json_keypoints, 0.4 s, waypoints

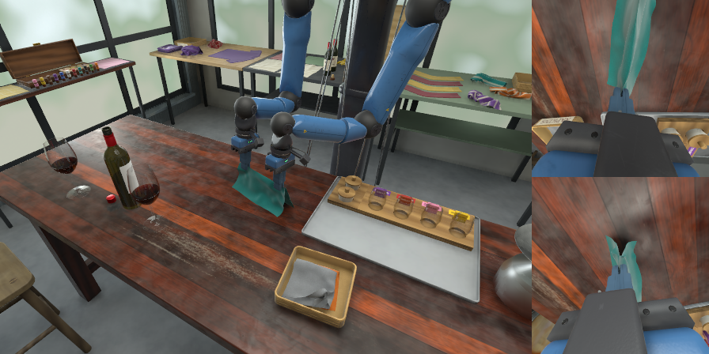R 442 -192 108, 8 0 -100, -99 13 -8, 2. L 462 -26 102, 7 0 -100, -99 14 -7, 2. Base. Camera 1130 426 724, -64 -49 -59, -60 80 -1
{"right": {"points": [432.2, -191.5, 228.0, 452.6, -193.2, 109.2, 430.7, -190.3, 107.5]}, "left": {"points": [454.0, -25.7, 221.9, 451.1, -24.6, 101.4, 473.0, -27.6, 102.9]}, "base": [0.0, 0.0, 0.000]}

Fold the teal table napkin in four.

{"right": {"points": [464.9, -181.2, 257.4, 492.3, -182.4, 139.9, 468.0, -179.9, 136.8]}, "left": {"points": [479.2, -15.3, 253.0, 481.6, -14.1, 132.4, 505.9, -16.6, 135.3]}, "base": [0.0, -0.1, 0.000]}
